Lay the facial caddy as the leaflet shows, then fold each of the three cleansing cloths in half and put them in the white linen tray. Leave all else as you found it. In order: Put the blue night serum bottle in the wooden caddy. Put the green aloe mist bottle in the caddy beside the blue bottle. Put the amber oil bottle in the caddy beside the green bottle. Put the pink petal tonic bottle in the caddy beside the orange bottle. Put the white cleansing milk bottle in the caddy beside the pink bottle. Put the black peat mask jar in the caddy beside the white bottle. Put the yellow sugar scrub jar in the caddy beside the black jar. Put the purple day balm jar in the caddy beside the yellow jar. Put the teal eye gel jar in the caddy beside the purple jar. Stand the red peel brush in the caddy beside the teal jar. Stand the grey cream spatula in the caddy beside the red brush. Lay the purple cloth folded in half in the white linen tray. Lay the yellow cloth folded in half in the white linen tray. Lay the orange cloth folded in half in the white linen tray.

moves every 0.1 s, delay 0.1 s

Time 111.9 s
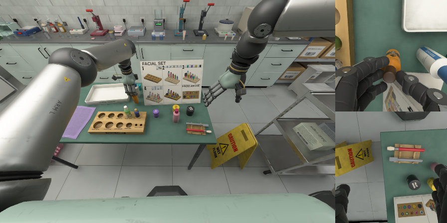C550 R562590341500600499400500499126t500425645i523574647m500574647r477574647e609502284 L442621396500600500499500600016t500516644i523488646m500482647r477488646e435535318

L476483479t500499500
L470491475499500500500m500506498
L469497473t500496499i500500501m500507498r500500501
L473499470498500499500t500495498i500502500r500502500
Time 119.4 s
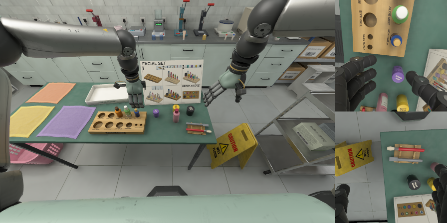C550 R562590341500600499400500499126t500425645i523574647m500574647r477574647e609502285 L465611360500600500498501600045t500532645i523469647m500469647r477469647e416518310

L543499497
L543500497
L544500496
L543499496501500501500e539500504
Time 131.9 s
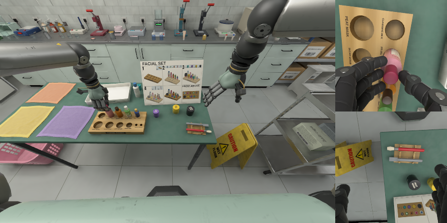C550 R562590341500600499400500499126t500425645i523574647m500574647r477574647e609502285 L408623364498600498498502600022t500520645i523485646m500480648r477485646e387526297

Lt500510500i500488501m500491499r500488501
Lt500511499i500487500m500491499r500487500
Lt500507499i500491500r500491500
Lt500504500
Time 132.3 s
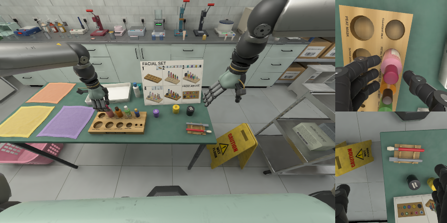C550 R562590341500600499400500499126t500425645i523574647m500574647r477574647e609502285 L408623364498600498498502600040t500530645i523473647m500472647r477474646e387526297

hold
Lt500501500
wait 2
R500498499 L500498499r500499500
R500493499e498494502 L500493499e503494503
R500485499e498487502 L500485499e503487503
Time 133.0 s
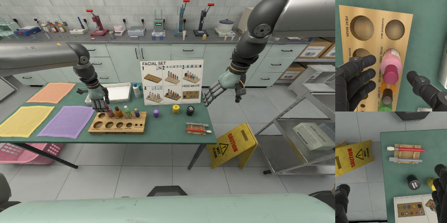C550 R562590341500600499400500499126t500425645i523574647m500574647r477574647e609502285 L408623364498600498498502600048t500534645i523468647m500468647r477469646e387526297

R500479498e498481502 L501478499e503481502
R501475498e498478501 L500474498e503479502
R501474498e498477501 L500474498e503478502
R500477499e498479502 L500477499e503480503
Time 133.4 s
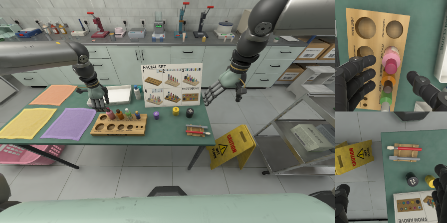C550 R562589341500600499400500499126t500425645i523574647m500574647r477574647e609502284 L408622364498600498498502600048t500534645i523468647m500468647r477468646e387525297

R500480499e498480503 L500480499e503482503
R500478499e498479502 L501478499e503480503
R500479499e498480502 L501478498e503480503
R500480498e498480502 L500479498e503481503
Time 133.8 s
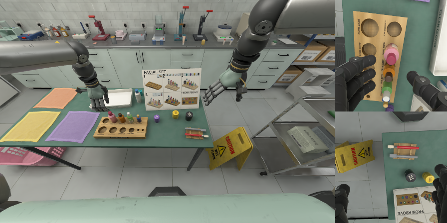C550 R562589341500600499400500499126t500425645i523574647m500574647r477574647e609501284 L408621364498600498498502600048t500534645i523468647m500468647r477468646e387525297

R501480498e498480502 L500480498e503482503
R500479499e498481503 L500480499e503482503
R500480499e498481503 L500480499e503482503
R500482499e499481503 L500481499e503482503
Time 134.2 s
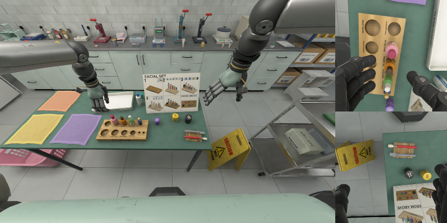C550 R562588341500600499400500499126t500425645i523574647m500574647r477574647e609501284 L408621364498600498498502600048t500534645i523468647m500468647r477468646e387525297

R500486499e499484504 L500486499e503485504
Re499491504 L500492499
R501498498
hold
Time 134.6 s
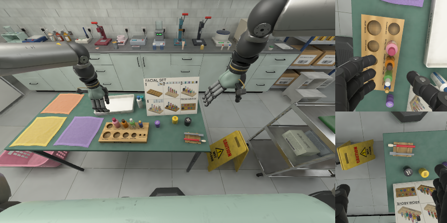C550 R562590341500600499400500499126t500425645i523574647m500574647r477574647e609502285 L408623364498600498498502600048t500534645i523468647m500468647r477468646e387525298

hold
R500499499
L501499498
B504499500
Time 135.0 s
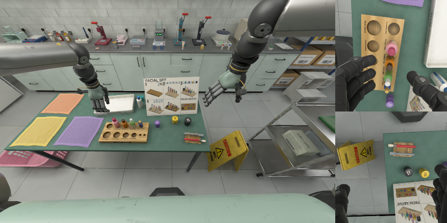C550 R562590341500600499400500499126t500425645i523574647m500574647r477574647e609502285 L408623364498600498498502600048t500534645i523468647m500468647r477468646e387525297

B512498500
B522497500
B531495500
B538494500
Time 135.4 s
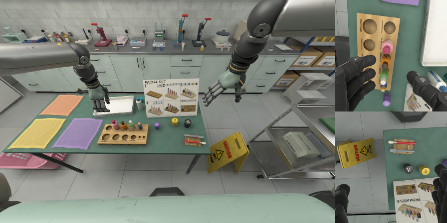C550 R562590342500600500400500499126t500425645i523574647m500574647r477574647e609502285 L408623365499600499498501600048t500534645i523468647m500468647r477468646e387526298

B544493500
B547493500
B548492500
B546493500
